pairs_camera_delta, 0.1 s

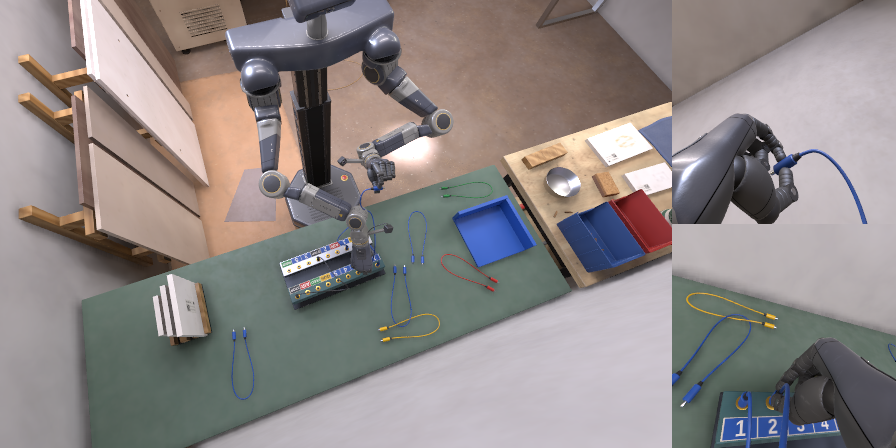R 128 162 1170, 23 38 90, -5 93 -38, 0, tips 15 38 125, 16 57 126, 6 43 72, -10 41 64, -22 40 58. L 136 -100 928, 14 93 -35, -8 36 93, 0, tips 19 -35 106, 19 -56 107, 6 -45 63, -10 -43 56, -22 -42 50. Base. Camera 2131, 1 -35 -94

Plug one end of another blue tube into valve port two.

R: position x=-1 y=+2 z=+9 rotation rx=+0.4 ry=-1.0 rz=+0.4 thumb thumb_x=+1 thumb_y=+3 thumb_z=-1 index index_x=+1 index_y=-4 index_z=-1 middle middle_x=+0 middle_y=+0 middle_z=+0 ring ring_x=+0 ring_y=+0 ring_z=+0 little little_x=+0 little_y=+0 little_z=+0 | L: position x=+0 y=+2 z=+0 rotation rx=+0.1 ry=+0.0 rz=+0.0 grip=-1 thumb thumb_x=+2 thumb_y=-15 thumb_z=-7 index index_x=+3 index_y=+15 index_z=-10 middle middle_x=+0 middle_y=+0 middle_z=+0 ring ring_x=+0 ring_y=+1 ring_z=+0 little little_x=+1 little_y=+0 little_z=+0 | base forward=+0 left=+0 turn_left=+0.0
